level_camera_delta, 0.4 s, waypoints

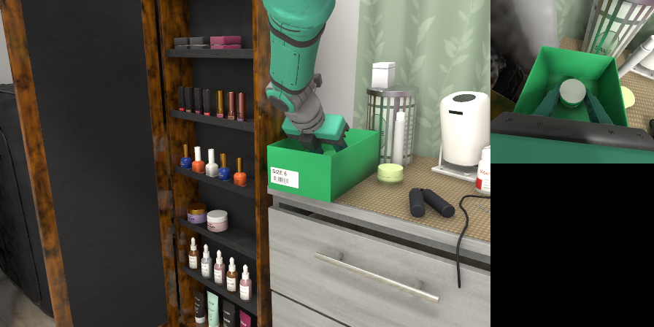R 200 301 947, 44 71 55, 78 0 -63, 57. Camera 923, -1 30 95, 100 4 0

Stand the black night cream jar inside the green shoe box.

R500501500500500500525
